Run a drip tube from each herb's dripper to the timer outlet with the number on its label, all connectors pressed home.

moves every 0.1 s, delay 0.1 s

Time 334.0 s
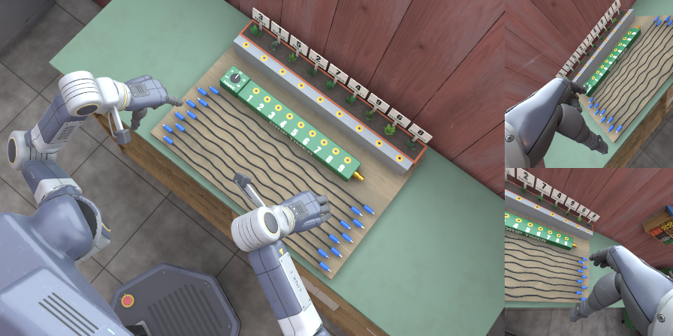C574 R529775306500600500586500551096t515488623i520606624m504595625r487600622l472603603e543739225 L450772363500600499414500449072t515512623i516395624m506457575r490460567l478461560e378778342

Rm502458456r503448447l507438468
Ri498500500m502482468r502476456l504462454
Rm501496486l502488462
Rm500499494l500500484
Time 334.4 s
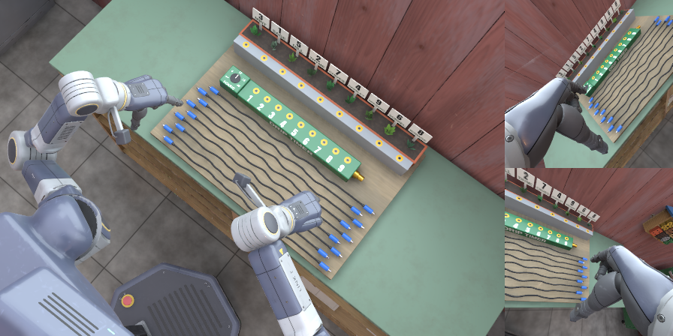C574 R529775306500600500586500551071t515488623i516604624m506544580r490539572l478538570e543739225 L450772363500600499414500449072t515512623i516395624m506457574r490460566l478461560e378778342

Rm500500496r500501495l501500494
Rm500500497r500500498 B502501505
Rr500500498 B507504518
Rr500500498 B513508535
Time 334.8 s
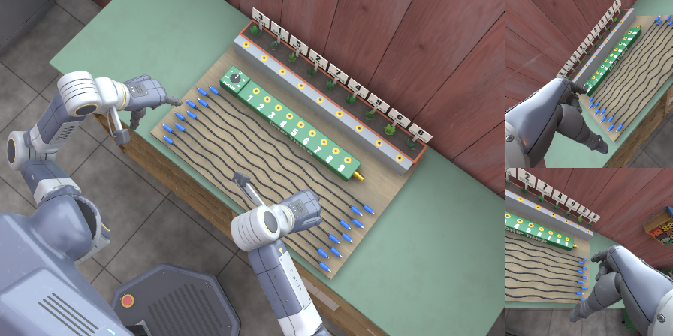C574 R529775308500600500586500552072t515488623i516605624m506544575r490540568l479539560e544739225 L449771363500600500414500448072t515512623i516394624m506457574r490460566l478461560e377778342

Rr500500498 B518511550
B521514559
B523515564
B522515563
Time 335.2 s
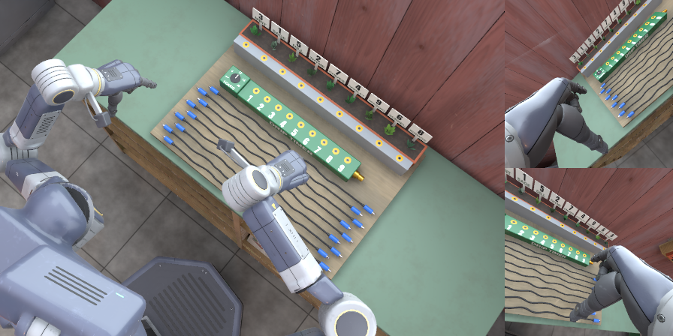C574 R520775332500600500576500565072t515488623i516605624m506544575r490540566l479539559e547739249 L433772374500600499424500435072t515512623i516394624m506457574r490460566l478461560e367778342

B520514557
B516511546
B511507532
B505503515
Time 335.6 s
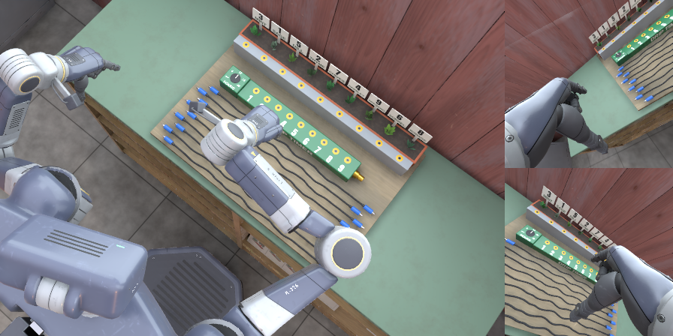C574 R506775355500600499565500576072t515488623i516605624m506544575r490540566l479539559e547739280 L413772382500600499435500424072t515512623i516394624m506457574r490460566l478461560e353779339

hold
hold
hold
hold
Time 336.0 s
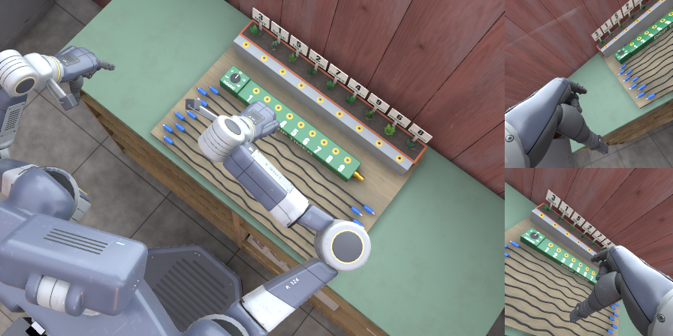C574 R506775355500600500564500577072t515488623i516605624m506544575r490540566l479539559e547739284 L412771382500600500436500423072t515512623i516394624m506457574r490460566l478461560e351778338

hold
hold
hold
hold
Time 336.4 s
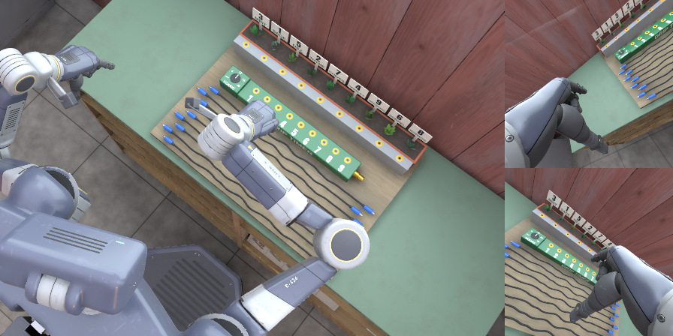C574 R505775356500600500564500577072t515488623i516605624m506544575r490540566l479539559e547739284 L412772383500600499436500423072t515512623i516394624m506457574r490460566l478461560e351779338

R500501498 L500500498
R500507499e499508501 L500507499e500507501
R500514499e500515501 L500514499e500515501
R500517499e500518500 L500517499e500518502
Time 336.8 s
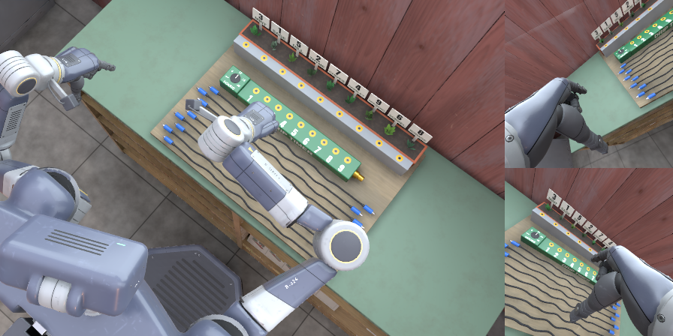C574 R505778356500600500564500577072t515488623i516605624m506544575r490540566l479539559e547740284 L412774382500600499436500423072t515512623i516394624m506457574r490460566l478461560e351780338

R500513499e500515500 L500513499e500514501
R500506498 L500506498e500507501
hold
hold
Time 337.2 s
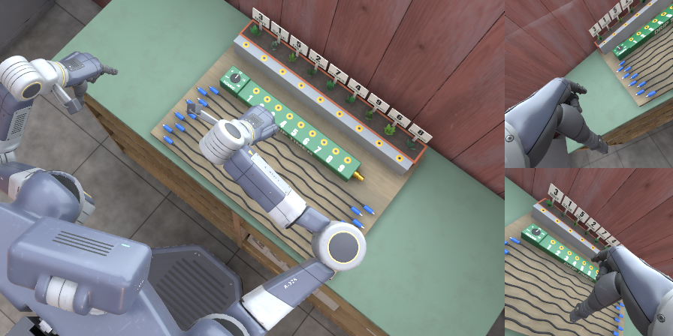C574 R505783356500600500564500577072t515488623i516605624m506544575r490540566l479539559e547746284 L412779382500600499436500423072t515512623i516394624m506457574r490460566l478461560e351786338

hold
hold
R504501497500500499500t500503501i500497501 L504501499t500497501i500503501
R508503494499500499500t500511501i500489501 L508503500501500501500t500489501i500511501
R513505491498500498500t500511501i500489501 L513505501503500503500t500489501i500511501
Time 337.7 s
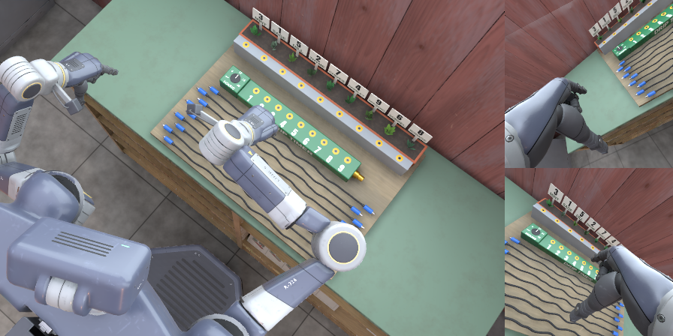C574 R506783356501600500564500577071t515488623i516605624m506544575r490540566l479539559e547746284 L413779382500600499436500423071t515512623i516395624m506457574r490460566l478461560e351786338

R518506488497500496500t500512500i500487500 L518507502504500504500t500488500i500513500
R523508486496500495500t500511500i500487500 L522509504504500505500t500489500i500513500e511500515
R526509484496500495500t500513500i500487500 L525511504504500505500t500487500i500513500e514500518
R527510484496500495500t500514500i500487500 L527512505505500505500t500486500i500513500e515500518
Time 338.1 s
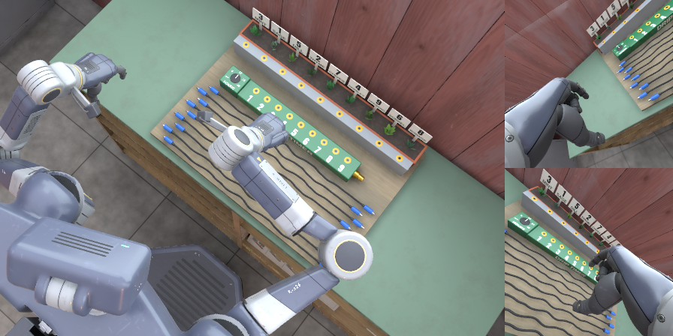C574 R514786351506600495564500577048t515503624i516588625m506544575r490540566l479539559e550747279 L420783384494600504436500423048t515497624i516412625m506457574r490460566l478461560e354785343

R527510484496500495500t500512500i500488500 L527512505505500505500t500488500i500512500e516499519
R527509483496500495500t500510500i500488500 L526512504505500505500t500490500i500512500e516499518
R527509483495500494500t500509500i500489500 L526512504505500506500t500491500i500511500e520499520
R527509484495500494500t500509500i500489500 L526511504505500506500t500491500i500511500e521498520
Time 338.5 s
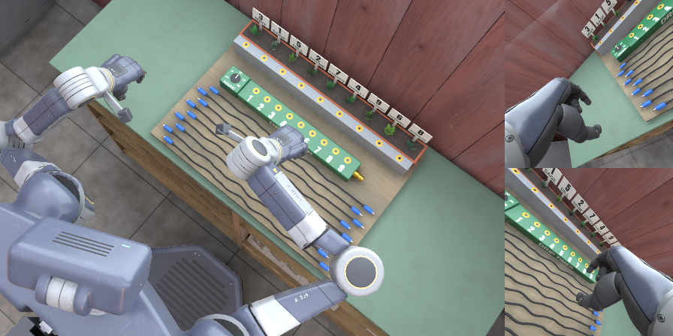C574 R526790344513598489564500577025t515518624i516573625m506544575r490540566l479539559e555748271 L431788387486598511436500423025t515482624i516427625m506457574r490460566l478461560e361785351

R525509485496500495500t500510500i499496500 L519509503504500504500t500490500i499504500
R515506490t500510500i500495500 L508504501t500490500i500505500
R504501495t500502499i500496499m500500499 Lt500498499i500504499
R499499498t500505498i501490498m500500497r500500497l500501498 Lt500496498i501509498m500500498r500500497l501499498
